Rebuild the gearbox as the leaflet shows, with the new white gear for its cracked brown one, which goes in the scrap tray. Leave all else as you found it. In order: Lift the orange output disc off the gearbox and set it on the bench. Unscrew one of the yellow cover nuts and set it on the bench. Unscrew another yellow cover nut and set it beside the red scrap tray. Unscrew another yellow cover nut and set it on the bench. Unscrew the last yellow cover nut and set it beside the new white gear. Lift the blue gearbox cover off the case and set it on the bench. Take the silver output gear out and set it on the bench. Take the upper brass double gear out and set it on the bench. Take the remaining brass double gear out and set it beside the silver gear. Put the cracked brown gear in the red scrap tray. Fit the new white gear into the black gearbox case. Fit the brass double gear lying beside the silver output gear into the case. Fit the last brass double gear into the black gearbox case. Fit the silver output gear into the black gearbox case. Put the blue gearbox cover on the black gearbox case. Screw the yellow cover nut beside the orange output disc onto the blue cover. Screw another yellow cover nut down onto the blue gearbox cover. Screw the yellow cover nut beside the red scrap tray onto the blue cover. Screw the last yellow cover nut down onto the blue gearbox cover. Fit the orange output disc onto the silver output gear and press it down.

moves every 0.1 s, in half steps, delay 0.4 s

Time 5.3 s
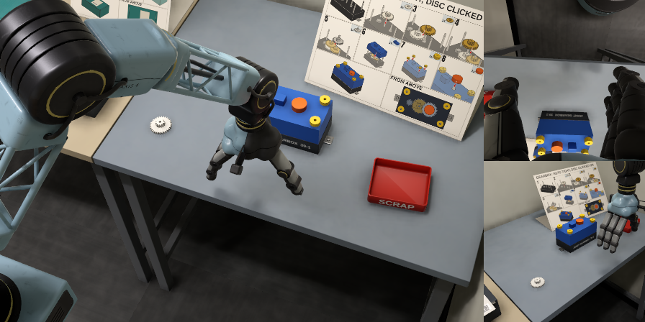C553 R488788453500600500408500538152t500408676i530590678m500590678r470590678e435638390

hold
B505500500
B519500500
B534500500
B543500500
B544500500
B535500500
B519500500
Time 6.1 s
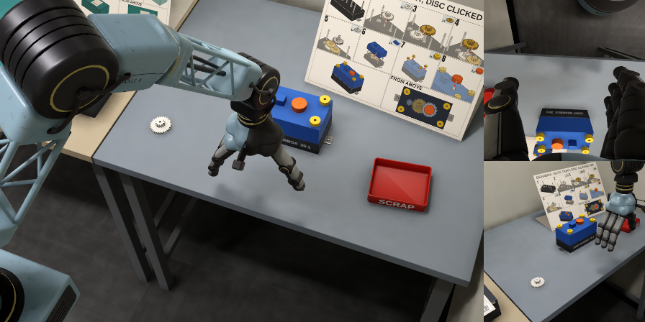C553 R491788460500600501408500539152t500408676i530590678m500590678r470590678e438638397

hold
hold
hold
hold
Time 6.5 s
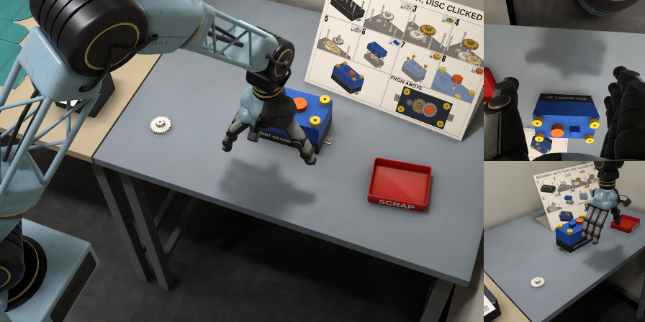C553 R497789473500600500408500538152t500408676i530590678m500590678r470590678e443638409

hold
hold
Ri500504499r500504499
Ri500514494r500514494
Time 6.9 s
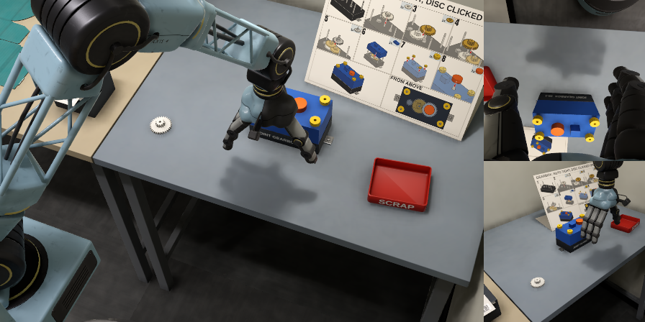C553 R497789473500600500408500539152t500408676i530590678m500590678r470590678e443638410

Ri500522488r500522488
Ri500521488r500521488
Ri500516489r500516489
Ri500514490r500514490
Ri500506495r500506495
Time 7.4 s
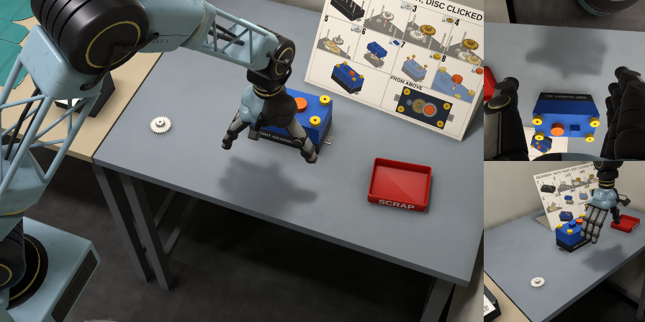C553 R497788473500600500408500539152t500408676i530598675m500590678r470598675e443638410

Ri500506495r500506495
Rt500501500i500506494r500506494
R500490502500510500500t500504500m500496500
R501478504500522500500t500507500m500493500
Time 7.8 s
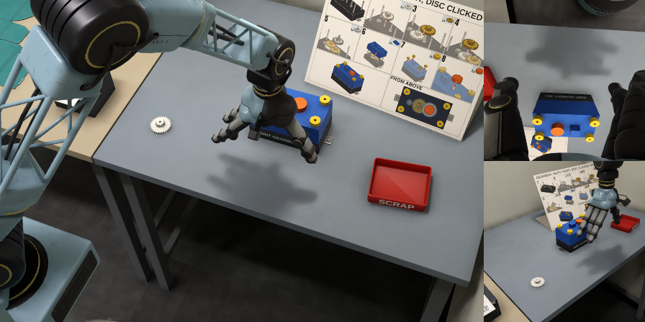C553 R497788473500600500408500539152t500407676i530617664m500590678r470617664e443638410

R504464511500534500500t500510500m500490500
R506458518500544500500t500511500m500490500
R510460529500552500500t500510499m500489499
R514462538500554500500t500508499m500489499
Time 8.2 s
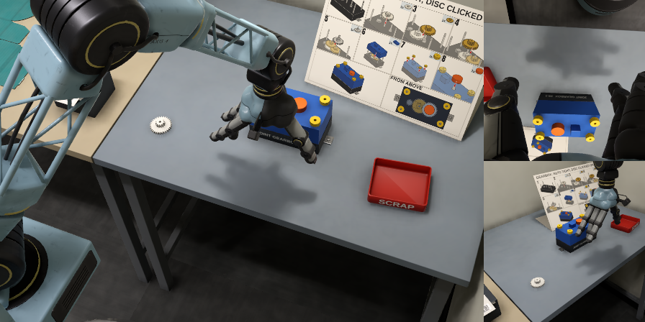C553 R497787474500600500410500543152t500410676i530620661m500588678r470620661e442637410

R516468545500554500500t500507500m500490500
R518474547498554500500t500506500m500490500
R519480550498556500500t500507500m500489500
R519482552500554500500t500507500m500488500
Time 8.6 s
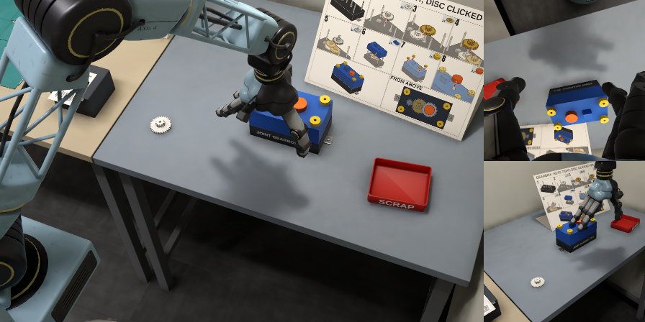C553 R498779478500600501430500571129t500422676i530619662m500574678r470619662e437635414

R519486552500554500500t500508500m500488500
R519488552500554500500t500508500m500488500
R520492554500554500500t500509500m500488500
R519492552500554498500t500509500m500488500
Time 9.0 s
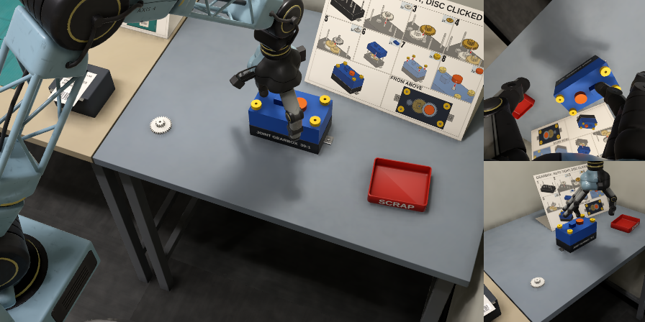C553 R502773489500600500464500593109t500429676i530619662m500562678r470619662e436637422

R518494547500550498500t500509500m500488500
R515496542500542498500t500509500m500495500
R512498536502534500500t500509500m500495500
R510498529502528500500t500509500
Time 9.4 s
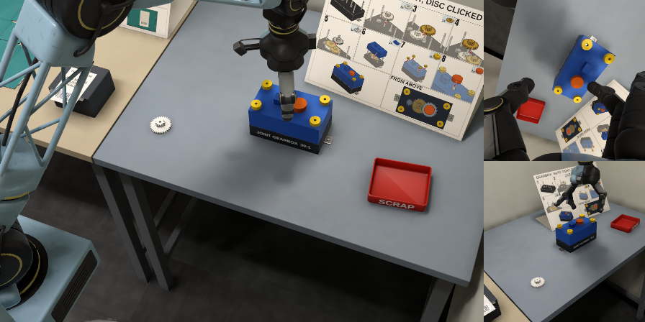C553 R506771500500600499505501600087t500438676i530619662m500548678r470619662e437641432

R507498516500518500500t500510500
R503500507t500511500
Rt500505499i500505496m500490498r500505496
Rt500501500i500506495m500499500r500506495
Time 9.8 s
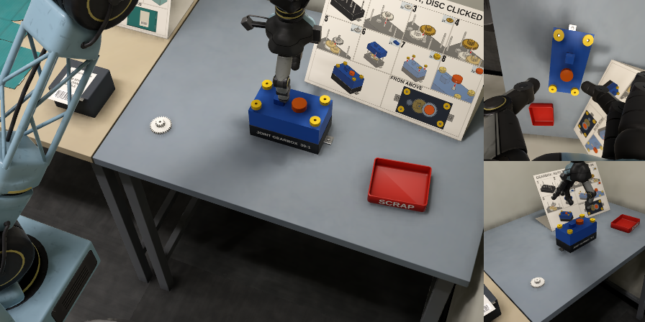C553 R510770509500600500534500594069t500447676i530619662m500540678r470619662e438645438

R500500500t500502499
R505520495t500505500m500501501
R512546491500498498500
R517570488t500505500
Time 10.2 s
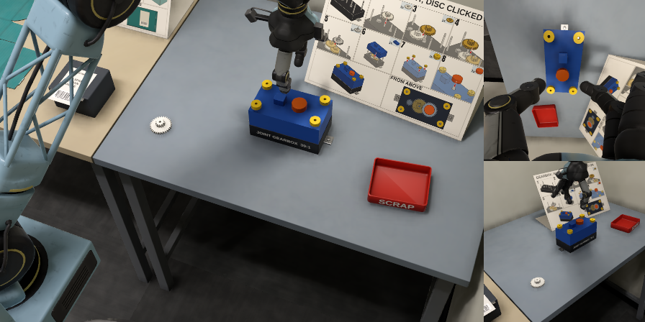C553 R510770510500600500539500592054t500457676i530620661m500534677r470620661e438645439

R519580488t500502500m500497500
R512574491t500509498i500497502m500485496r500497502
R505558495t500502500i500499500m500501500r500499500
R500536500t500502500i500500499m500503500r500500499
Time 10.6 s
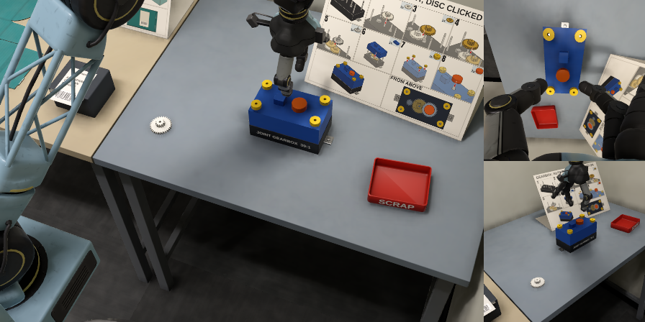C553 R511775509500600500539500592053t500459676i530625657m500535678r470625657e439647440

R500522500i500502498m500508502r500502498
R500510500i500502499
hold
hold
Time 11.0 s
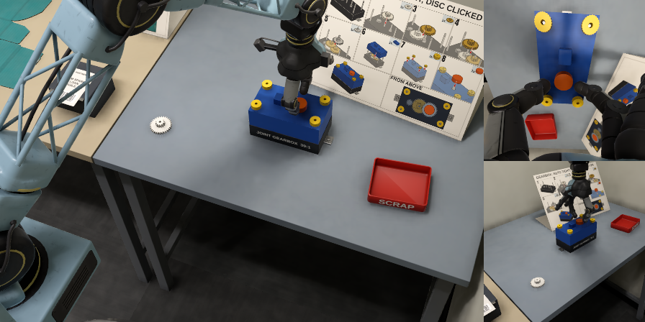C553 R514791507500600500539500592040t500465675i530622658m500528677r470622658e446654443

hold
Rt500503500m500496500
R500502500t500504500
Rt500504500m500495500
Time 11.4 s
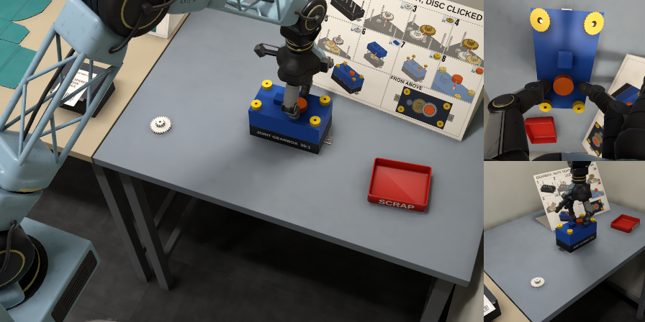C553 R514793507500600500539500592046t500464676i530626656m500533678r470624657e446654444

Rt500504500m500496500
Rt500504500m500496500
Rt500504500m500496500
Rt500504500m500496500
Rt500499500m500496500
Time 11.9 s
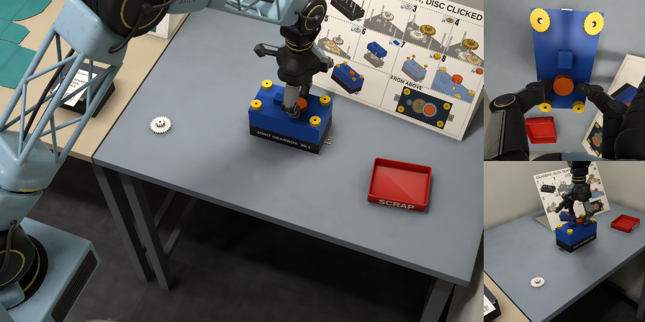C553 R514793507500600500539500592040t500467675i530625657m500530678r470624657e446654444

Rt500508498i500499501m500488496r500499502
Rt500521492i500496504m500468486r500496504
Rt500534485i500492507m500453474r500493506
Rt500536484i500491508m500452472r500493506
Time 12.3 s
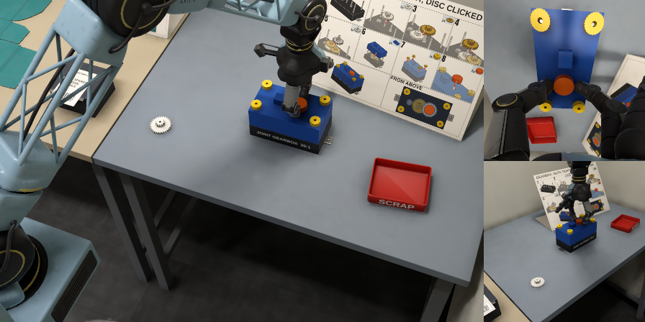C553 R514793507500600500539500592034t500470676i530625657m500527678r470624657e446654444

Ri500492507m500452472r500492506
Ri500491507r500492506
Ri500493505r500492506
Ri500495504r500492505
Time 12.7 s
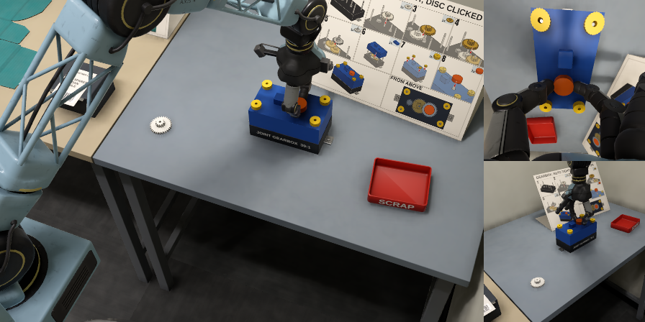C553 R514793507500600500539500592029t500471675i530619662m500523677r470619662e446654444

Rr500492505
R500496500r500492505
R500492500r500492505
R500486500i500499500r500493504
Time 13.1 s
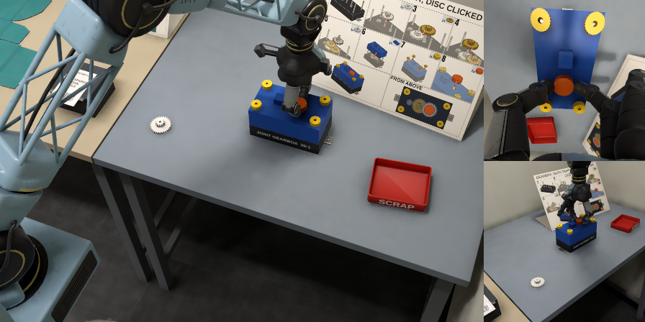C553 R514793507500600499539501592028t500472675i530608670m500523677r470610668e446654444

R500482500
R498474500i500498501
R500462498i500495503r500498500
R503452470500526500500i500494504
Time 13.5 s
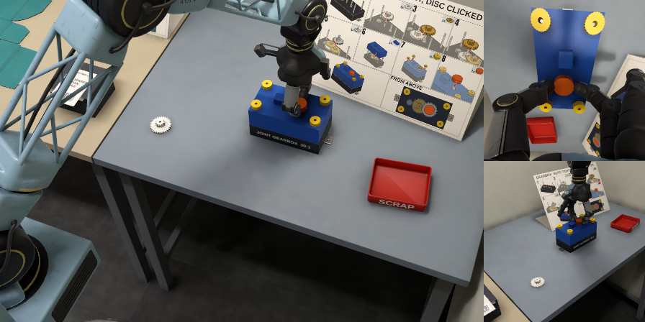C553 R514792507500600500539500592028t500472675i530608670m500523677r470601674e446654444

R506454430502564500500i500495503r500498501
R510470397502588500500r500497501
R513492382500596502500i500500499
R516516380500596502500i500500499
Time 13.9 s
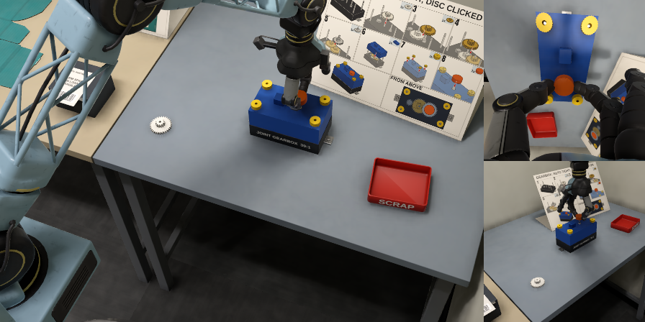C553 R514784505501600500545500589028t500472675i530603673m500523677r470597675e443650441

R513532382500596502500i500499500
R512546388500598500500i500495502
R512562396498598500500
R510580412498596500500
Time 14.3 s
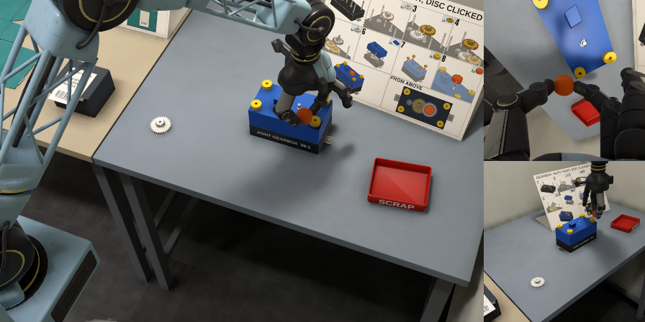C553 R517782482500600501591500541028t500472675i530601674m500523677r470594676e437643435

R508594430500594500500i500497501
R504596456500584500500
R504586476498570500500
R500564492498544500500
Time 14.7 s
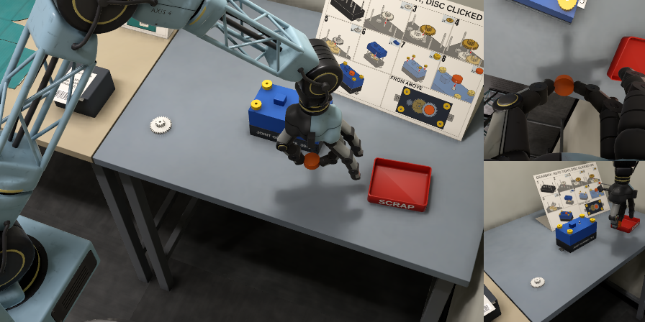C553 R520795459500600500595500469028t500472675i530596675m500523677r470594676e440645436

R499544498
R500524500500502498500
hold
R500500500
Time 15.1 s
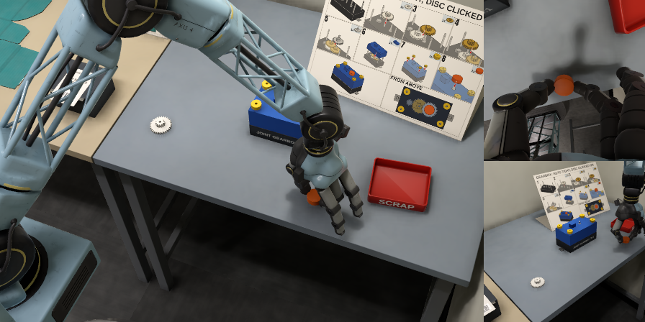C553 R520813453499600500567500426028t500472675i530594676m500523677r470594676e447655443

hold
Rt500531487m500455476
Rt500514495m500478492
Rt500499500m500499500
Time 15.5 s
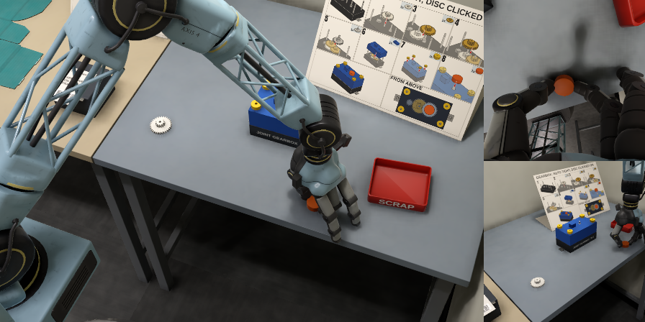C553 R520816453500600500567500425028t500472675i530594676m500523677r470594676e449656444

Rm500500501
Rm500501500
Rt500500499
R500502500t500499500m500501500
Rt500495500i500506498m500506500r500506497
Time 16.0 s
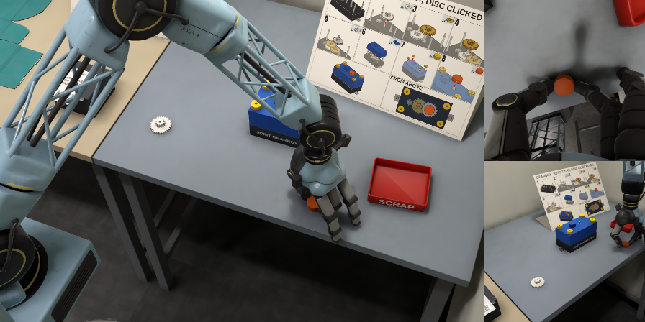C553 R520816453500600500567500426032t500470675i530594676m500525677r470594676e449656444

Rt500494501i500518491m500509501r500518491
Rt500493501i500520489m500510501r500520489
Rt500493501i500516490m500509501r500516490
R500492500t500494501i500512491m500507501r500514490
R500476500i500511490r500512490
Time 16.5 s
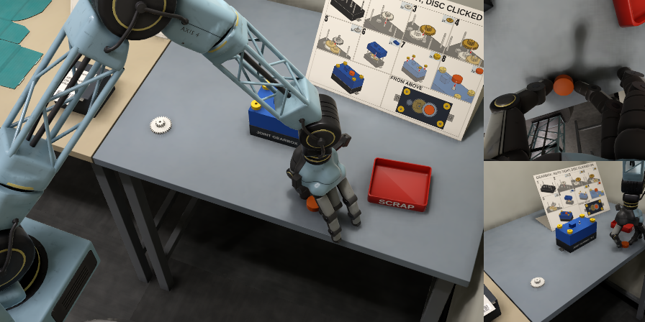C553 R520816453500600500567500426039t500467675i530601674m500529677r470600674e449656444

R499448504500526500500t500502500i500508493m500496499r500508493
R500420508500560500500t500514497i500501499m500478494r500500499e448466510
R499408520500580500500t500502500i500503498m500498500r500504497
R501410531500584500500t500505499i500501499m500495499
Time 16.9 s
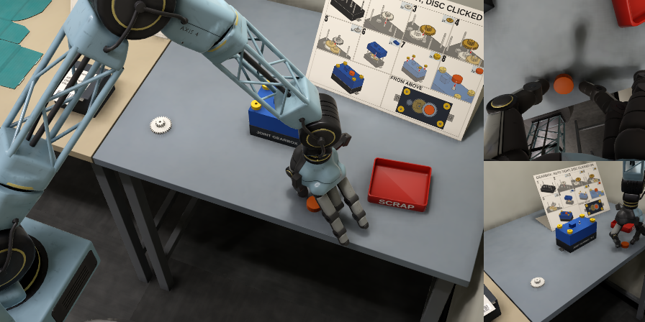C553 R520814453500600500567500426053t500461676i530619662m500537678r470622660e447655443

R502418544500582502500t500497501i500502498m500509503
R501430556500580502500t500498501
R503438564500578502500r500504497
R504452573500576502500
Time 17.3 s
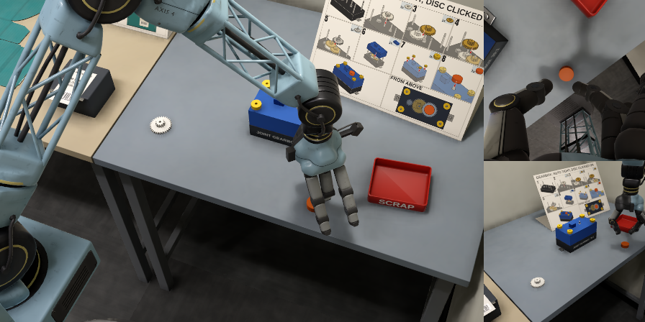C553 R520796456501600501521500402039t500466675i530624658m500529677r470620661e435648447

R504462579500576500500r500502498
R503476583500576500500
R503488585500576500500
R503500583500574500500
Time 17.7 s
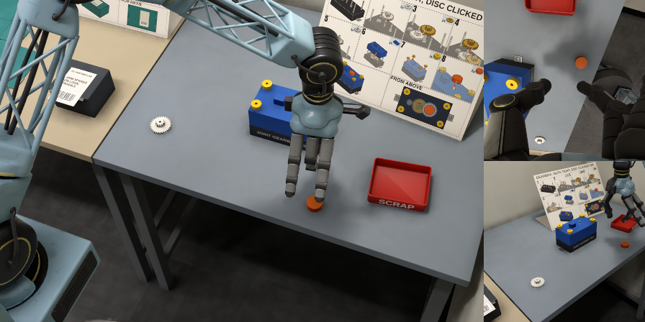C553 R521782469500600501463501407045t500465676i530624657m500533678r470624658e425649457

R504518573500566500500
R502528554500556500500
R502526527500532500500
R502516509
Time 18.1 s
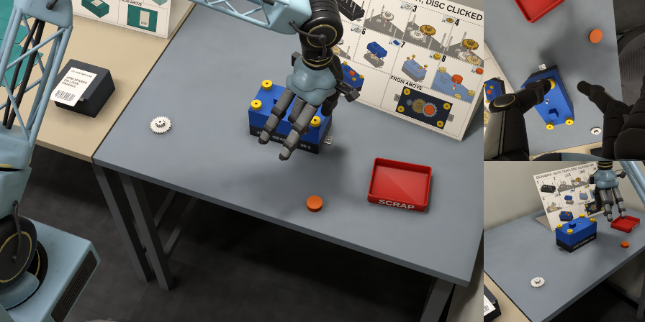C553 R522779487500600500419500442045t500465676i530624657m500533678r470625656e420657470

hold
R500502498
hold
hold
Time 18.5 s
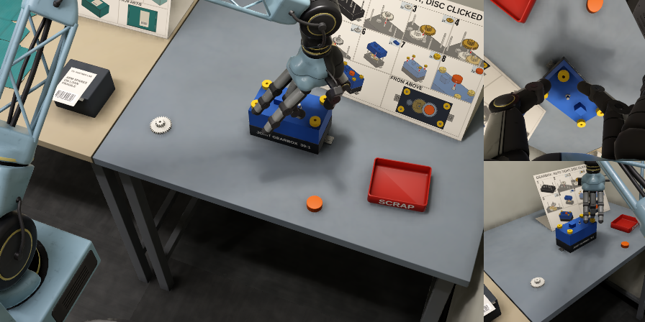C553 R522784494500600499406500465045t500465676i530624657m500533678r470625657e419664477

R500522500t500502500m500498500
R502540499t500505500m500495500
R502542499
R500528498502500500500t500502500m500498500
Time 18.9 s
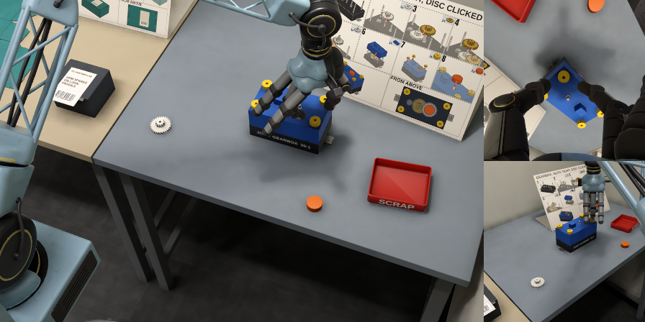C553 R522784494500600500406500465045t500465676i530624657m500533678r470625657e419664476

R498512500t500505499i500497503m500492498r500496503
R500504500t500501500i500501500m500499500r500499500
Rt500505499i500498502m500493498r500498502
Rt500500501i500501499m500502501r500502498
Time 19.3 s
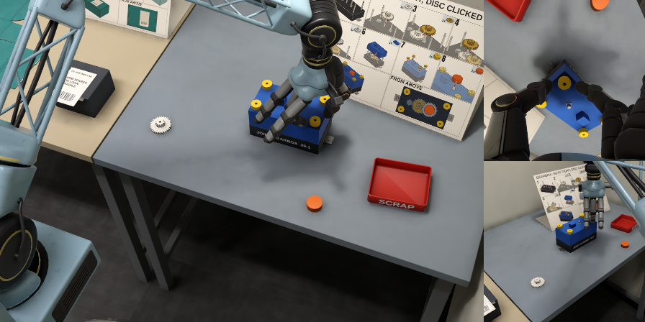C553 R522792494500600500406500465037t500469676i530624657m500529678r470625657e422667478

Rt500506501i500502498m500497501r500501499
Rt500506501i500503498m500493498r500503497
Rt500507500m500493498r500502499
Rt500505500i500502498m500493498r500501500
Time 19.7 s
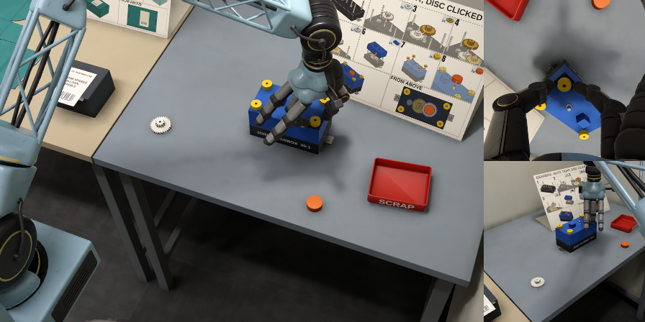C553 R522792494500600501406500465030t500471675i530623659m500524677r470623658e422667478

Rt500504499i500503497m500493497r500501500
Rt500506499
Rt500508498r500502498
Rt500510497r500501499
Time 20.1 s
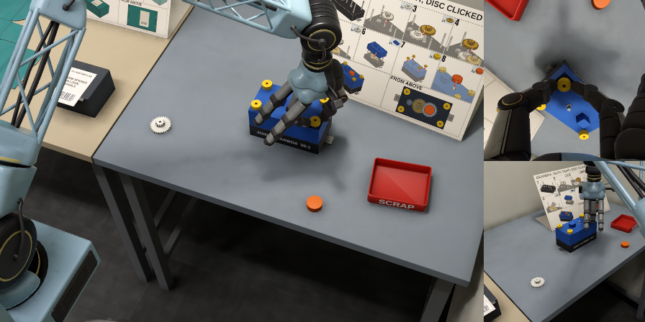C553 R522792494500600501406500465021t500476676i530624658m500521677r470626656e422667478

Rt500511497
Rt500511496m500493498
R498500500t500511496
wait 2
R498500500500462500500
R498500500498422500500
R499500498500406500500
R499500498500404500500
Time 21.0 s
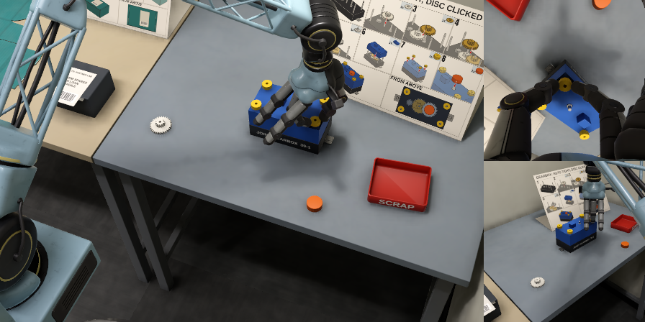C553 R523792494500600501406501465019t500479676i530626655m500521676r470626655e422667478

R499500496500404500500
R499500496500404500500
R499500496500404500500
R501500496500404500500
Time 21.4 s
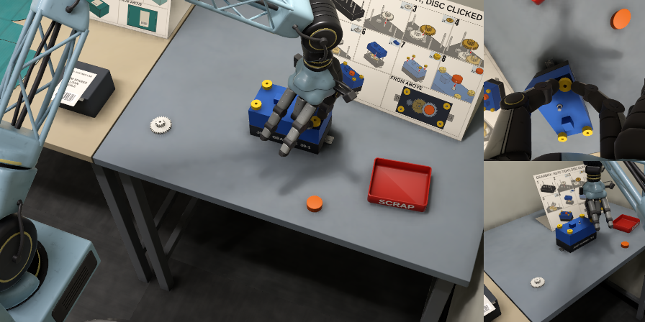C553 R523792494500600500438501422019t500479676i530626655m500521676r470626655e426663471

R501500496498404500500
R503500497500404500500
R503500497500404500500
R503500495500402500500
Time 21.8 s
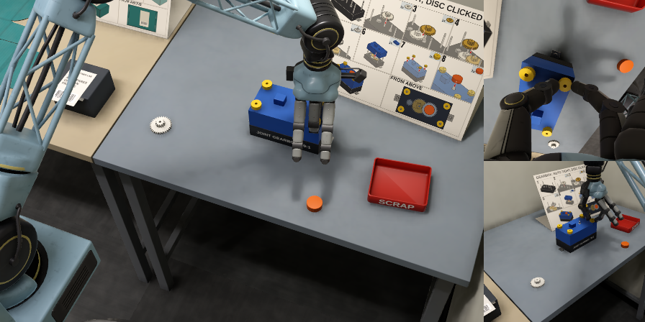C553 R523792494500600501504501400019t500479676i530626655m500521676r470627655e431659464

R503500497500400500500
R505500497500400500500t500500499
R505500497500400498500
R505500497500400498500
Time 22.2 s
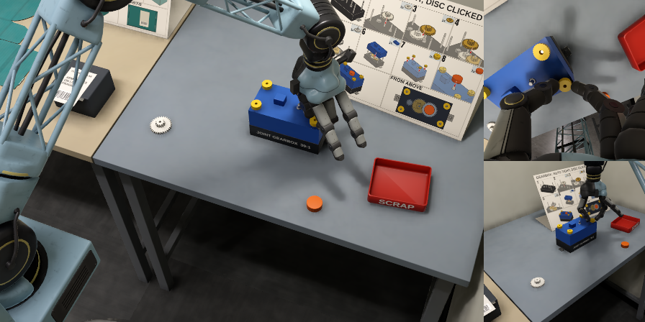C553 R522792494500600500561500421019t500479676i530626655m500521677r470627655e435656459

R502500499500402500500t500504499
R502500499500402500500t500507499
R502500499500400500500t500509498
R502500499500400500500
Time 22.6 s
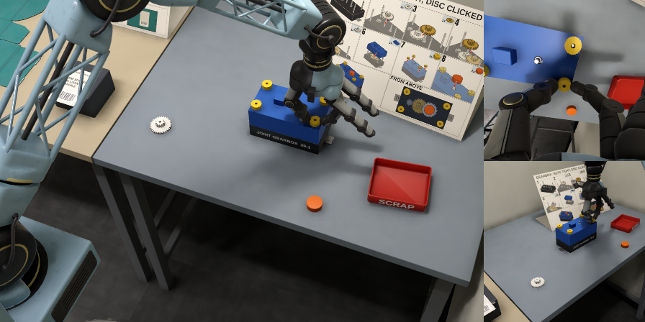C553 R523792494501600500600499493020t500476676i530626655m500519676r470627655e441654449

R502500500500402500500
R502500500500402500500t500504499
R502500500500400500500t500505499
R502500500500400500500t500507498
